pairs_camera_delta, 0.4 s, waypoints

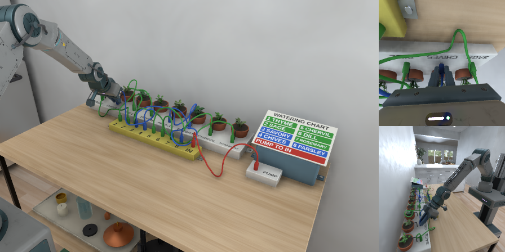R -307 -110 1275, 19 36 91, -94 -21 27, 13. Base. Camera 625, 4 -86 -51

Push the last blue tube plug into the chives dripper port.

position x=-1 y=+14 z=+6 rotation rx=-0.6 ry=-0.4 rz=+0.2 grip=-12 | base forward=+0 left=+0 turn_left=+0.0
